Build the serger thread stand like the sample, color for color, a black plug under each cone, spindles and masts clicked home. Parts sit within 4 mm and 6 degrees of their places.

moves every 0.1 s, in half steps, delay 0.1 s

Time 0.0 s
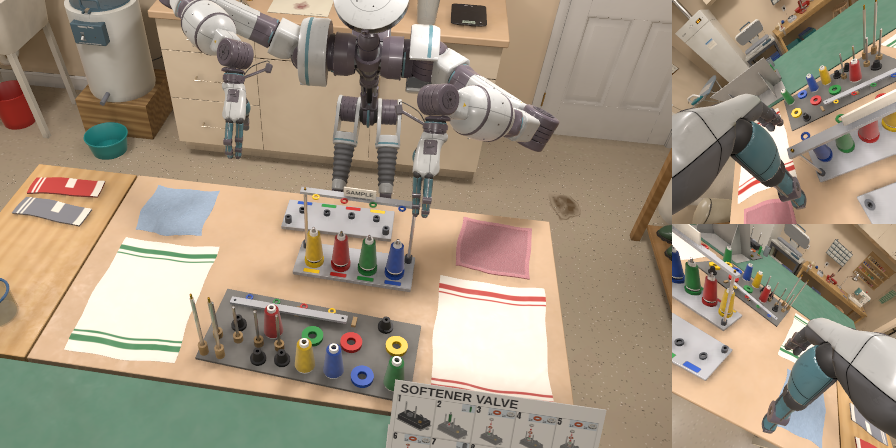C543 R429776636500600500487500401119t521486652i530630654m506630655e371714760 L559768567500600500513500599119t522514652i530370654m506370654e654767640

hold
R500496500 L500496500
R500486500e499492502 L500484500e489508496
R500472500e497480501 L499470502e481506493
R500458500e499466502 L499458502e479496494
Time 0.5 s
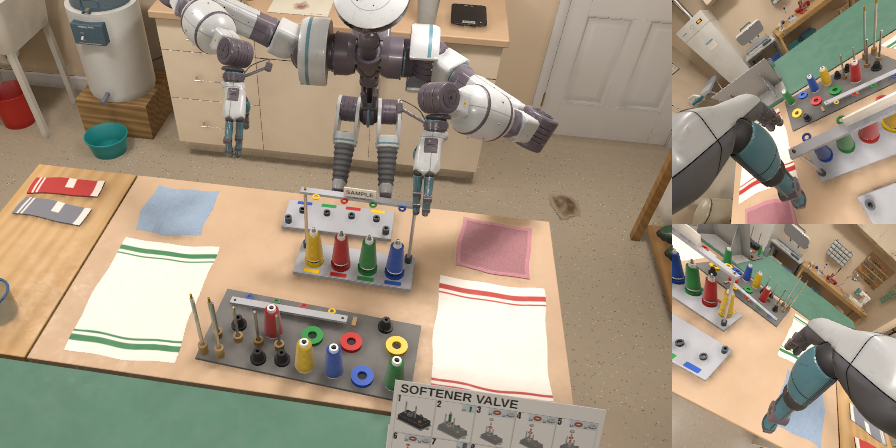C543 R429774636500600500487500401119t521486652i530630654m506630655e371714760 L559765567500600500513500599119t522514652i530370654m506370654e653767640

R499450502498500499500e500458504 L499448502498500499500e479484494
R501442503e502452505 L499442502e478476496
R501444503e503446503 L499442502e484468498
R500448500e506444502 L502448501e487464501
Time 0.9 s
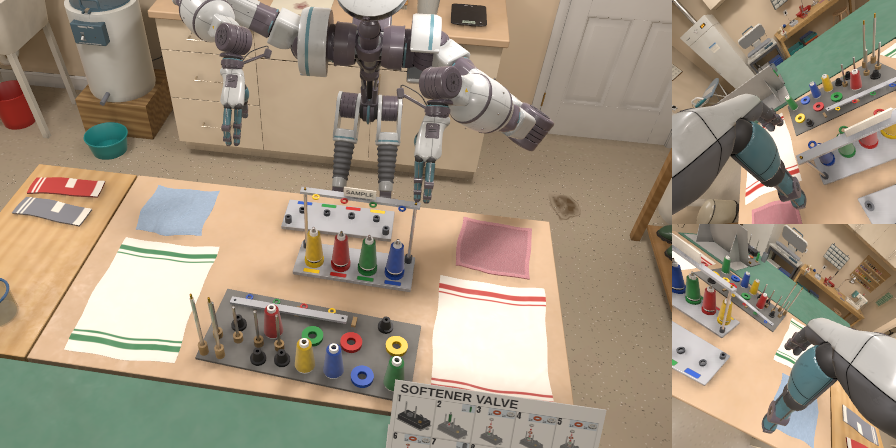C543 R429761637500600499487499401119t521486652i530630654m506630655e371703761 L559752567500600499513501599119t522514652i530370654m506370654e648762638

R500454500e503448503 L500456500e490466503
R500456500499500502500e503448503 L500456500e490466505
R500454500e505446504 L500452500498500499500e491462507
R499456502e505446504 L499454502e493464508
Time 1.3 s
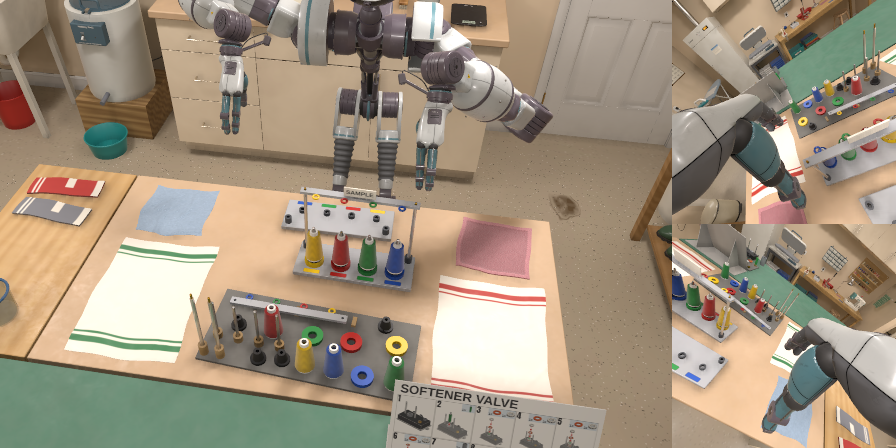C543 R429752636499600498487498401119t521486652i530630654m506630655e372694762 L559744567500600499513501599119t522514652i530370654m506370654e646757639

R501456503e504446506 L499456502e492464510
R502456501498500499500e504444506 L499456502e492462510
R500456500e506440507 L500456500e491460512
R500458500e507438505 L502456501e490462513
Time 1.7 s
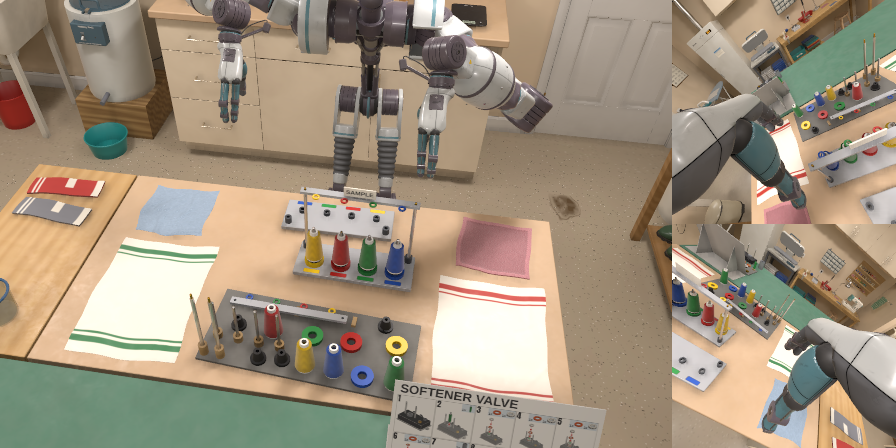C543 R430742637499600498487498401119t521486652i530630654m506630655e374680763 L559733568500600498513502599119t522514652i530370654m506370654e643747641

R500456500e509436504 L502456501e490462515
R500460500e510436502 L500462500e489464517
R500466500e510436502 L498470499e486468520
R501476498503500499500e514434497 L499478497e486472525
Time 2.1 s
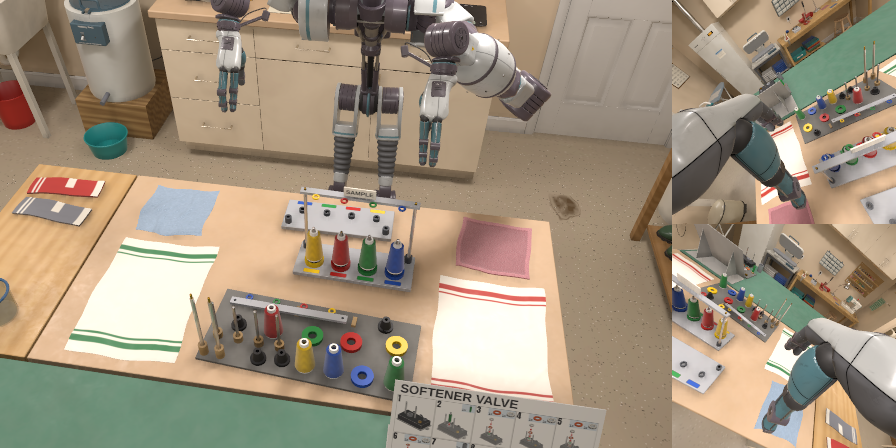C543 R430733637499600498487498401119t521486652i530630654m506630655e376666763 L559724568500600498513502599119t522514652i530370654m506370654e641739645

R500488496e511446494 L500492496502500501500e486486520
R500504496503500499500 L500512494e486508509
R500510496 L500518494503500499500e489516500
hold
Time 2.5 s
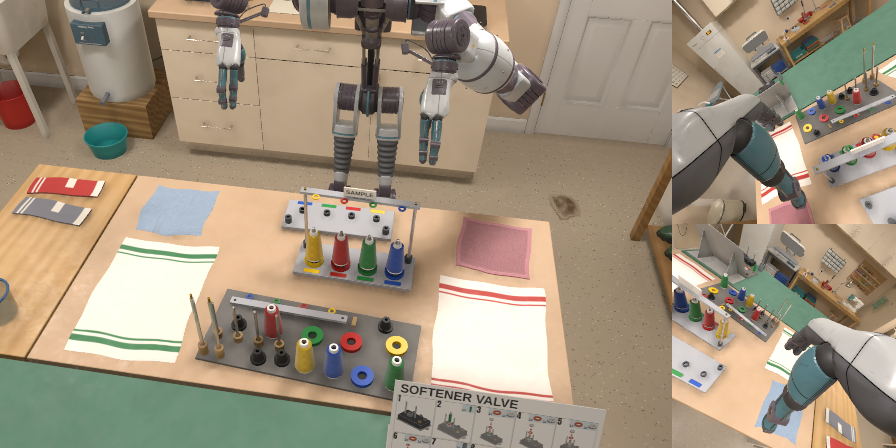C543 R430734636500600501487501401119t521486652i530630654m506630655e378659761 L559726567500600500513500599119t522514652i530370654m506370654e638739647

hold
hold
hold
B502498501
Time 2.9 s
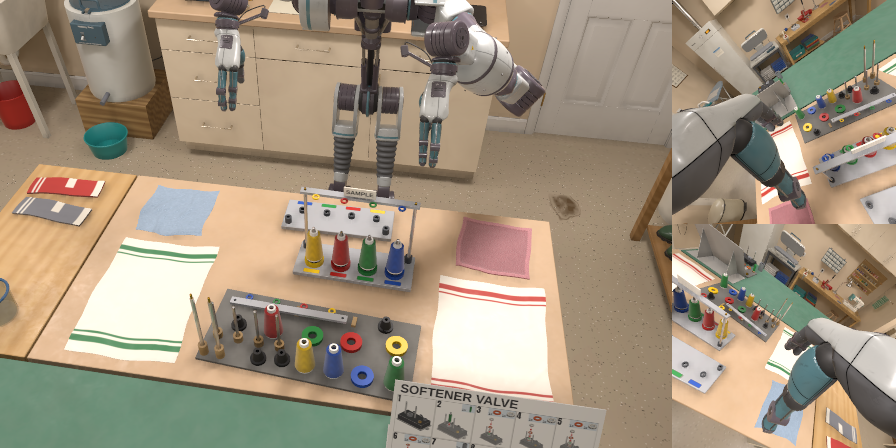C543 R429733636500600500487500401119t521486652i530630654m506630655e377659762 L559725567500600500513500599119t522514652i530370654m506370654e638739647

B505495503
B510490505
R495502496 B514485507
B518481509
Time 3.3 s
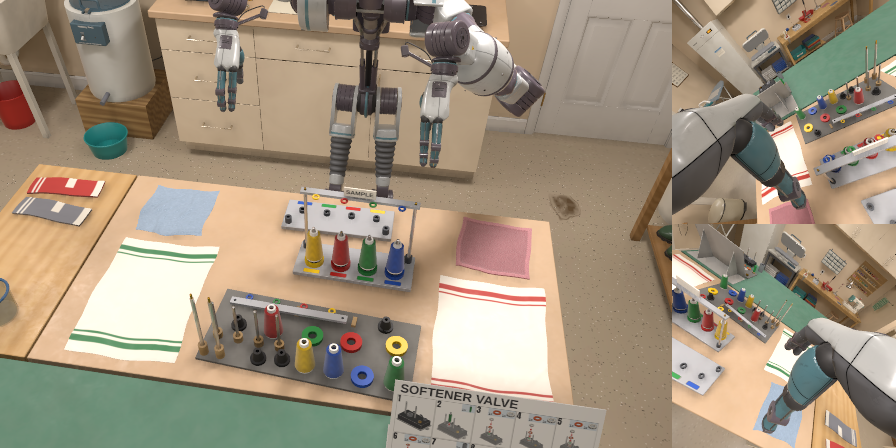C543 R428732632500600499488499401119t521486652i530630654m506630655e374659757 L558725564500600500512500599119t522514652i530370654m506370654e635739645

B522477511
B526473513
B529470514
B532468516
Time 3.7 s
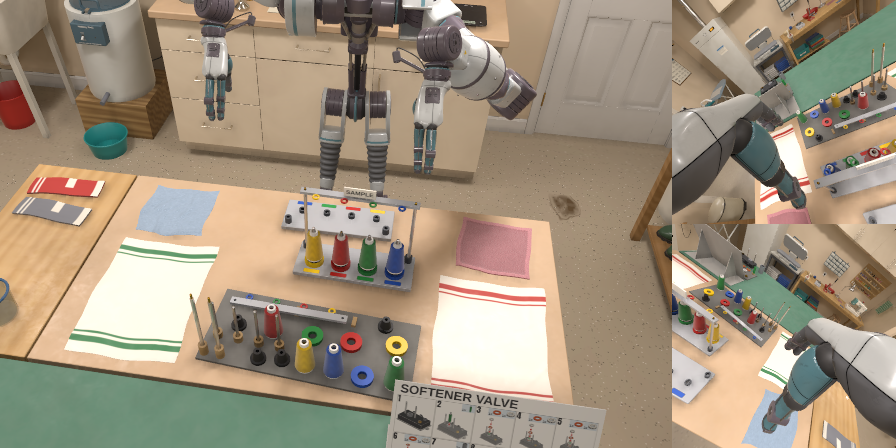C543 R421732621500600499491499400119t521486652i530630654m506630655e365659747 L554725558500600499509501600119t522514652i530370654m506370654e630738642

B534466517
B536464518
B537462518
B538461519
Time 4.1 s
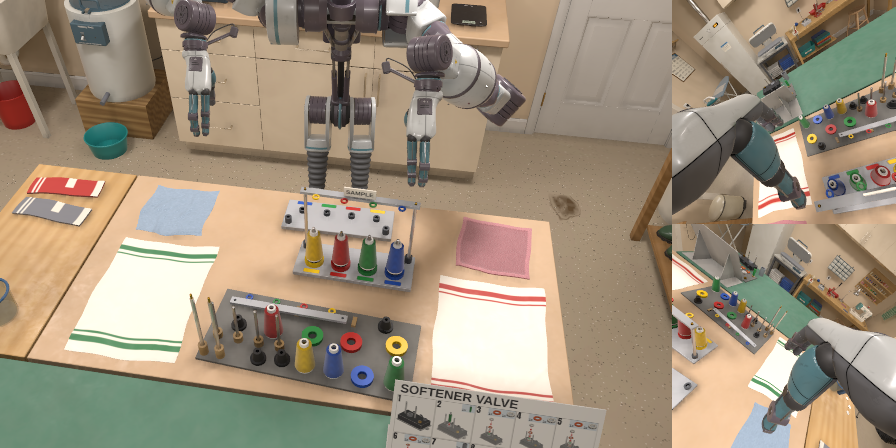C543 R411733600500600500497500400119t521486652i530630654m506630655e347659720 L547725544500600500503500600119t522514652i530370654m506370654e618738632

B538461519
B538461519
B538462519
B537463519
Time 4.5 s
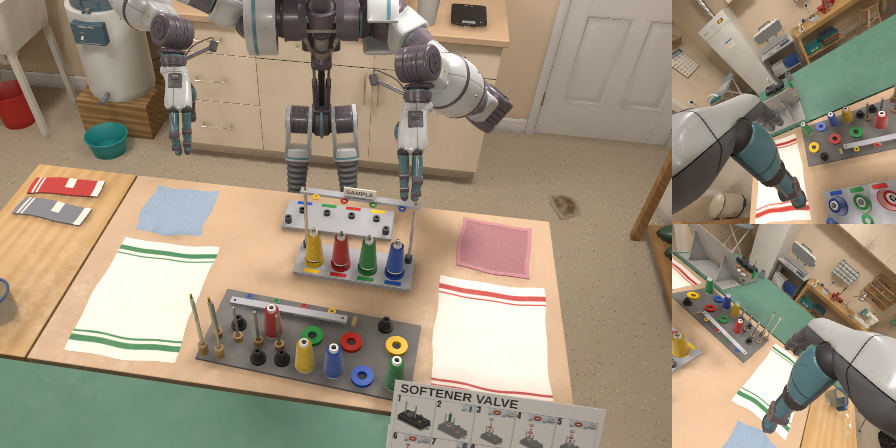C543 R404733582500600500502500400119t521486652i530630654m506630655e336659702 L542725533500600500498500600119t522514652i530370654m506370654e610738625

B535465518
B532467516
B529469514
B526472513
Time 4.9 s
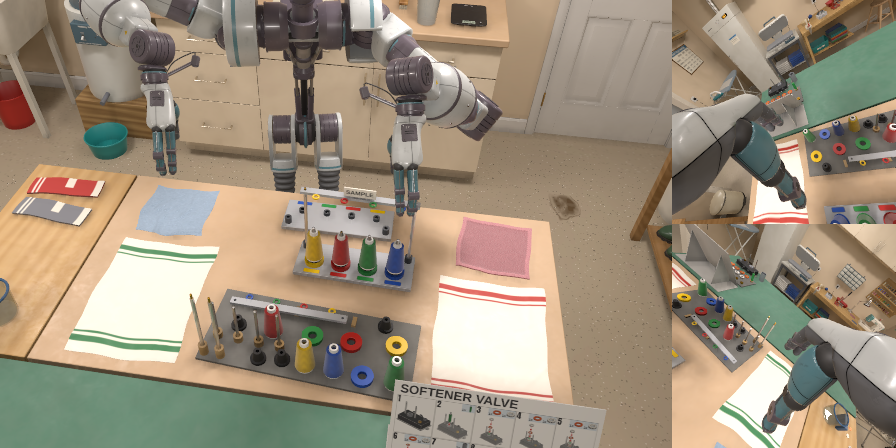C543 R396733561500600500507500400119t521486652i530630654m506630655e320659674 L537725519500600500493500600119t522514652i530370654m506370654e598738614

B523476512
B520480510
B516484508
B512488506
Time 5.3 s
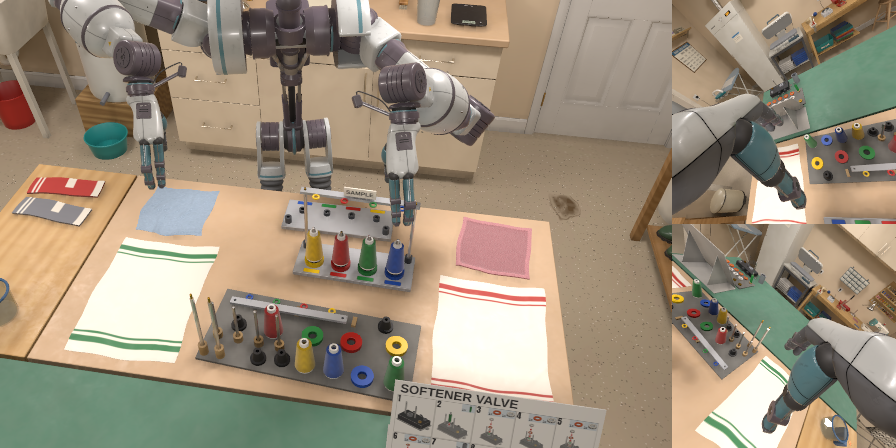C543 R393733550500600500510500401119t521486652i530630654m506630655e313659661 L534725512500600500490500599119t522514652i530370654m506370654e593738609

B507492504
hold
hold
hold
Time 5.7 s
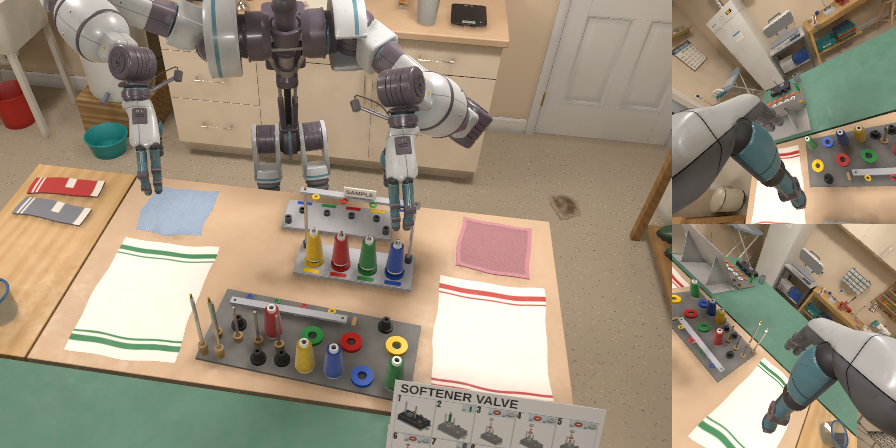C543 R392733547500600500511500401119t521486652i530630654m506630655e312659657 L534725510500600500489500599119t522514652i530370654m506370654e592738608

hold
hold
hold
hold
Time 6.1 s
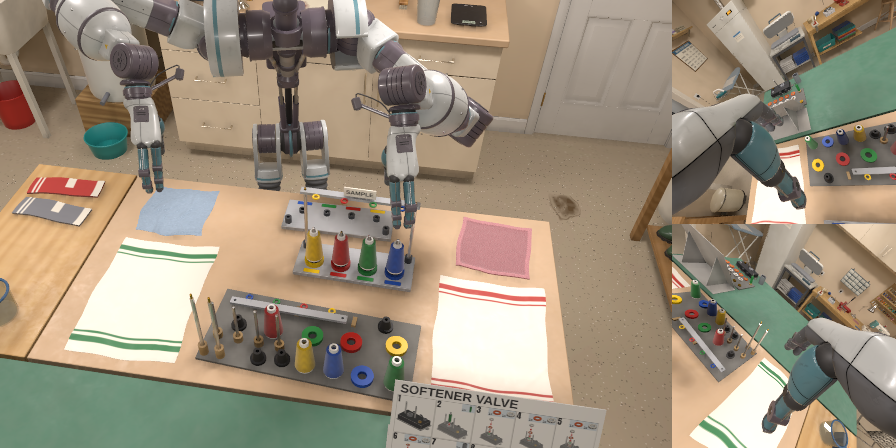C543 R392733548500600500511500401119t521486652i530630654m506630655e312659658 L535725511500600500489500599119t522514652i530370654m506370654e592738608

hold
hold
hold
hold
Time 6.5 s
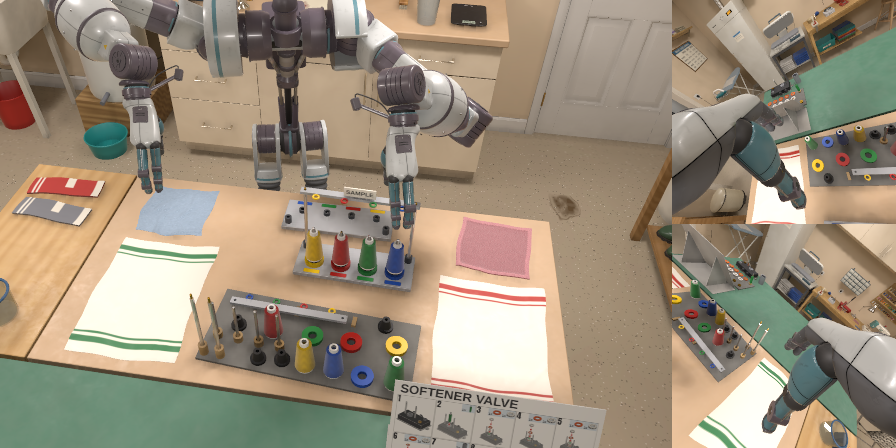C543 R392732548500600499511499401119t521486652i530630654m506630655e312659658 L534725511500600500489500599119t522514652i530370654m506370654e592738608

hold
Li501500500
Li502500500m502500500
Li503500500m503500500
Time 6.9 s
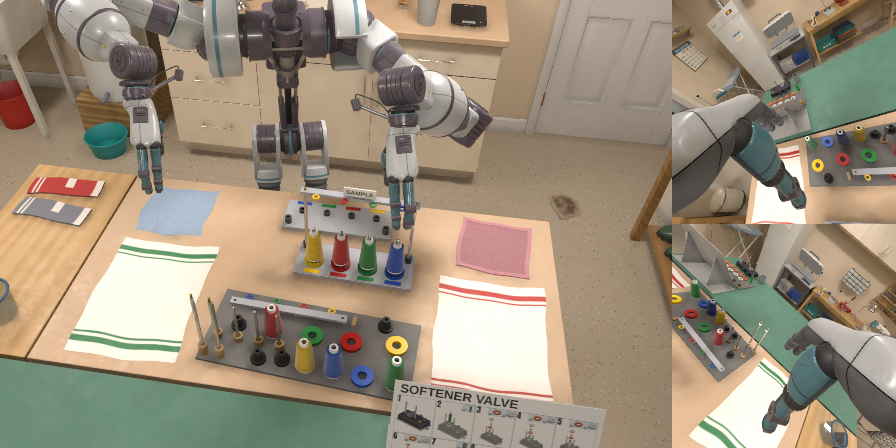C543 R392733548500600500511500401119t521486652i530630654m506630655e312659658 L534725511500600500489500599119t522514652i531371654m506370654e592738608

hold
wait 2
Li501500500
hold
Le509488506
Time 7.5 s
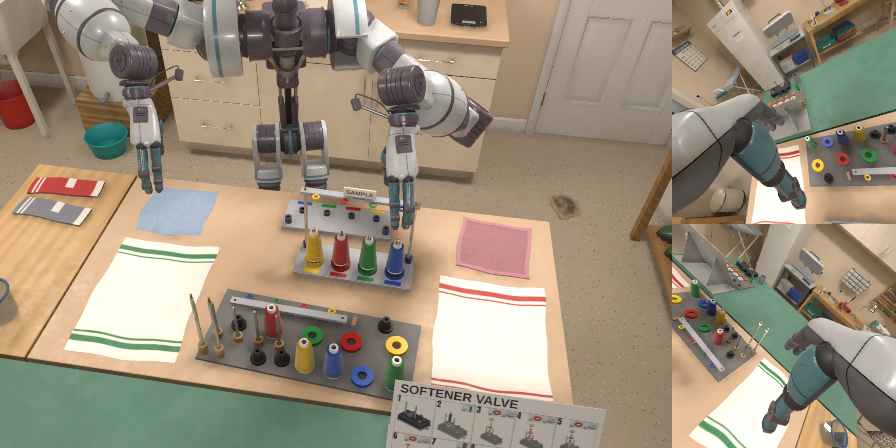C543 R392733548500600500511500401119t521486652i530630654m506630655e312659658 L534725511500600500489500599119t522514652i533371654m509370654e592738608

Le523464513
Le535446520
Le536440523
Le532442523
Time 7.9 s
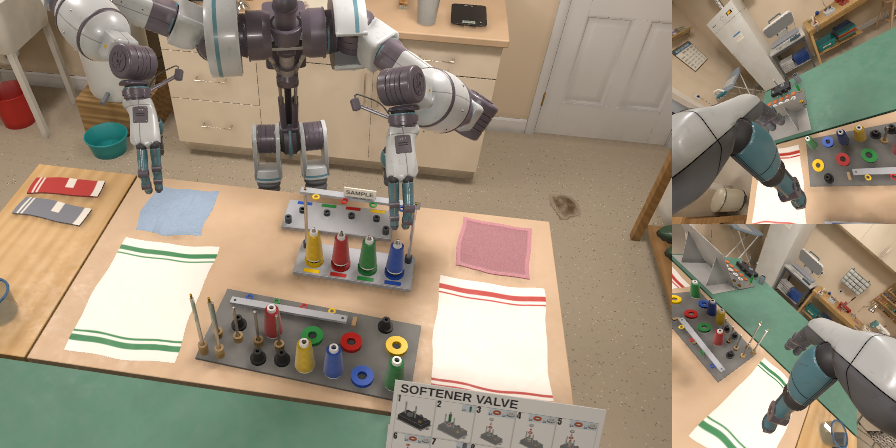C543 R392733548500600500511500401119t521486652i530630654m506630655e312659658 L534725511501600500489500599119t522514652i534371654m509370654e598729611

L500496500e530440522
Le525440523
Le524442522
Le521438523
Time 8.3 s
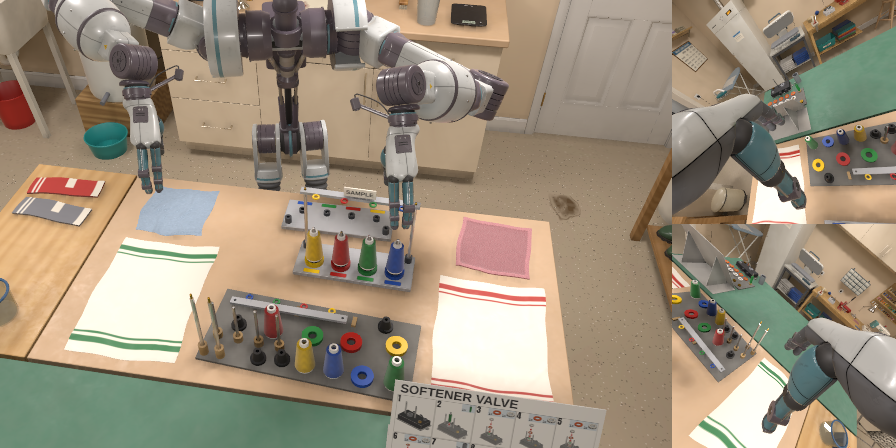C543 R392733548500600500511500401119t521486652i530630654m506630655e312659658 L534725511501600500489500599119t522514652i534371654m509370654e603716616

Le517442522
Le513442522
Le511440521
Le509440521
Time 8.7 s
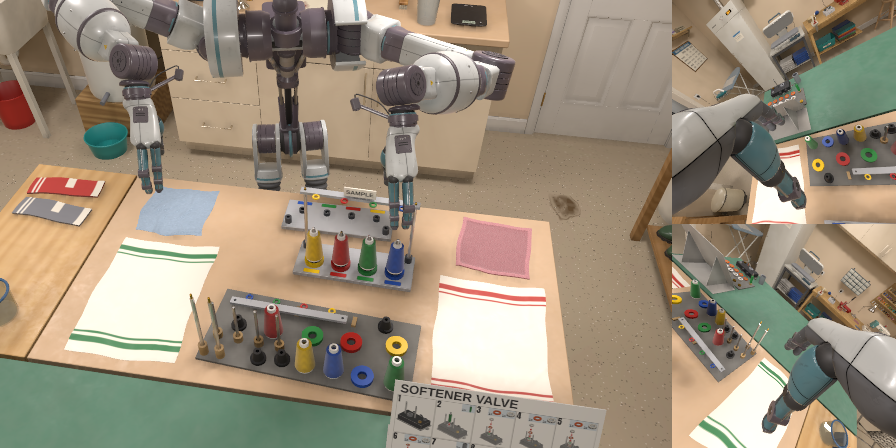C543 R392732548500600499511499401119t521486652i530630654m506630655e312659658 L534725511501600500489500599119t522514652i534371654m509370654e606704620

Le507442520
Le503440520
L500496500e500440522
Le498442521
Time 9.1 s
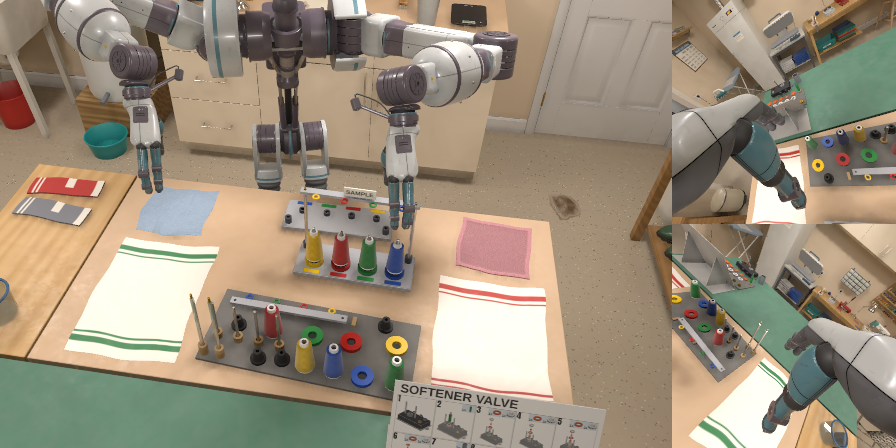C543 R392732548500600500511500401119t521486652i530630654m506630655e312659658 L534725511501600500489500599119t522514652i534371654m509370654e606695623

Le496440520
Le493440519
Le491442518
Le488440519
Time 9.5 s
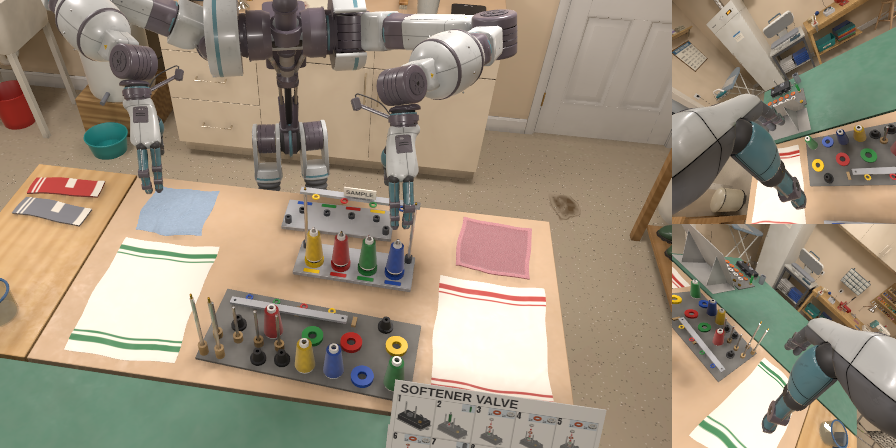C543 R392733548500600500511500401119t521486652i530630654m506630655e312659658 L534725511500600500489500599119t522514652i534371654m509370654e604679627

L500500500e485440518
Le480436518
Le485452516
hold
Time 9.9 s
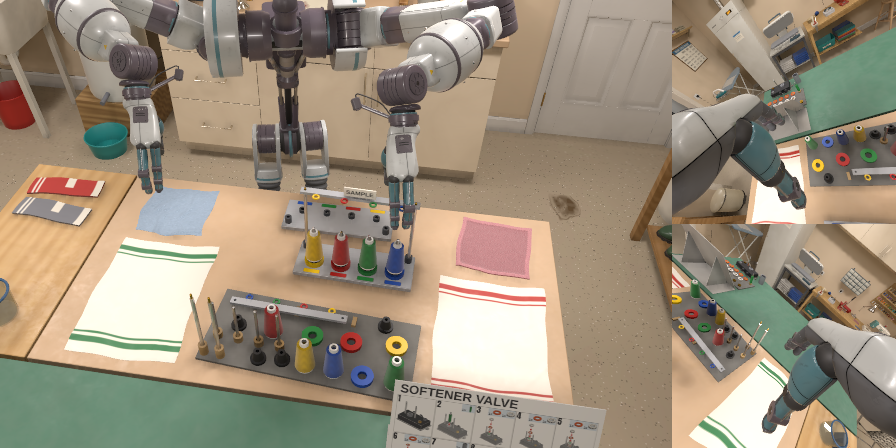C543 R392732548500600499511499401119t521486652i530630654m506630655e312659658 L534725511500600500489500599119t522514652i534371654m509370654e601667630

hold
hold
R493506502 L503512497t500499500i500504501m500502500
R480516507500496500500 L503530493500502500500t500495501i500508501m500505500
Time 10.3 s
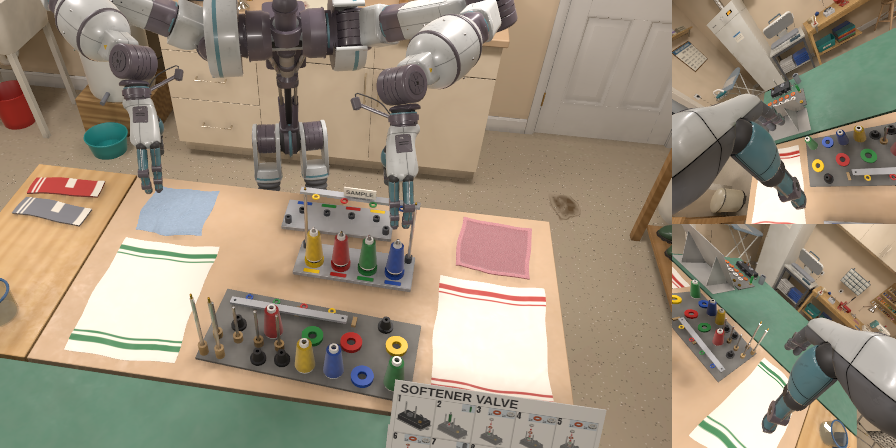C543 R392733548500600500511500401119t521486652i530630654m506630655e312660658 L534725511500600500489500599119t522514652i534371654m509370654e601667631

R461534513500490500500 L503560486500508500500t500492501i500511501m500508500e506526490
R444546517500484500500 L504580480500516500500t500490501i500510500m500510500e511540487
R438552516500480500500 L505586476500520500500t500490501i500510500m500511500e512546485
R440552517500478500500e451610537 L507586477500524500500t500490500i500510500m500511500e513546484
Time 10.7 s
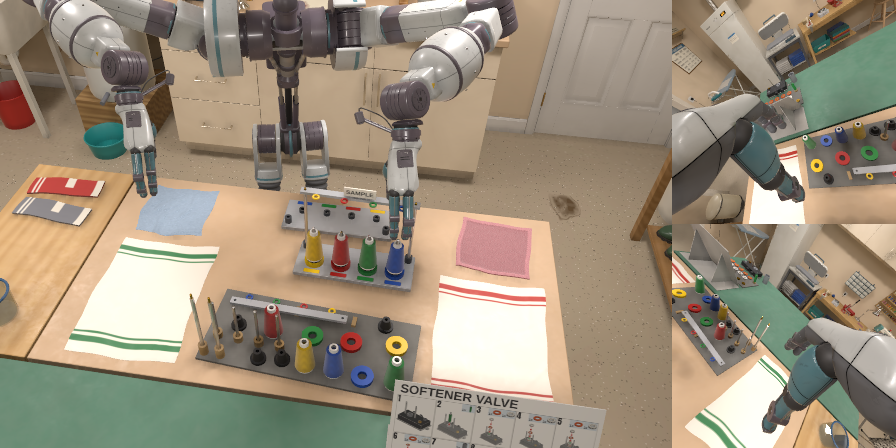C543 R383740551500600499519500402119t521486652i530630654m506630655e302677664 L535738508500600500497500600101t522504653i534384655m509380654e602675627

R444550517500478500500e471564542 L509584478498528499500t500489500i500511500m500511500e512548485
R446550517502480501500e490508548 L511592478499530502500t500489500i500509500m500511500e510556485
R450544517501484503500e498486542 L513600477499532502500t500491500i500504500m500505500e508564480
R463534513501490503500 L514608475499532502500t500497500i500502500m500505500e505568476
